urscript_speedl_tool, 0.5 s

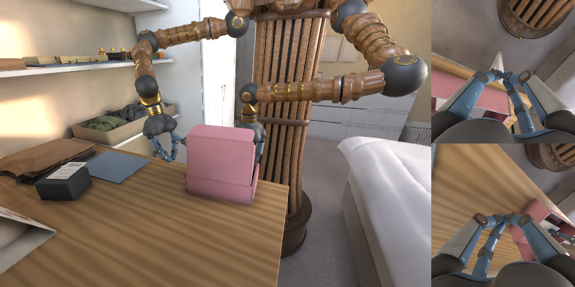R -186 385 697, 22 97 -13, 83 -26 -50, 132, tips 0 -13 180, 12 0 180, 0 139 162, -8 2 178. L 135 425 746, 4 100 6, 61 -7 79, 132, tips 0 10 179, 13 -1 181, 0 -141 160, -13 0 181. Base. Camera 1235, 0 42 91, 100 1 0

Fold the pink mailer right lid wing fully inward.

speedl(in_tool([-0.043, 0.076, 0.021, 0.00, -0.04, 0.16]), a=5) # right
rq_move(90) # right
set_thumb([0.000, 0.000, 0.000]) # right
set_index([0.000, 0.000, 0.000]) # right
set_middle([-0.009, -0.011, 0.006]) # right
set_ring([0.000, 0.000, 0.000]) # right
speedl(in_tool([0.000, 0.000, 0.000, 0.00, 0.00, 0.00]), a=5) # left
rq_move(103) # left
set_thumb([0.000, 0.000, 0.000]) # left
set_index([0.000, 0.000, 0.000]) # left
set_middle([-0.001, 0.002, 0.000]) # left
set_ring([0.000, 0.000, 0.000]) # left
set_base([0.000, 0.000, 0.000])
